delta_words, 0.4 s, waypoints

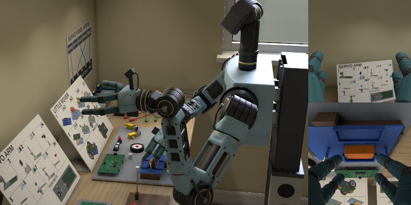R -13 903 1686, -53 84 8, -15 0 -99, 54, tips 18 -36 131, 19 35 131, -19 34 131, -19 -35 131. L -161 495 1276, -93 7 37, 37 -3 93, 112, tips 19 66 131, 19 -66 131, -19 -66 131, -19 66 131. Base. Camera 980, 0 37 93, 100 0 0

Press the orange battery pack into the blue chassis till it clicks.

R left 1 up 8 tipaway 0 close 3t500504500i500496500m500497500r500503500 L right 0 tipaway 0 B500500500
